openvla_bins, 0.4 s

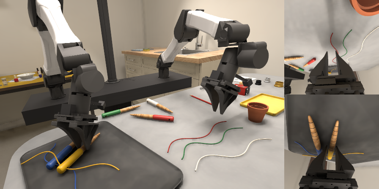R -171 149 473, -8 99 -14, 95 3 -30, 27. L 264 53 554, -33 94 11, 49 27 -83, 24. Camera 312, -6 -94 -34

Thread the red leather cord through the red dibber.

126 117 125 128 127 128 91 128 128 128 128 128 128 81
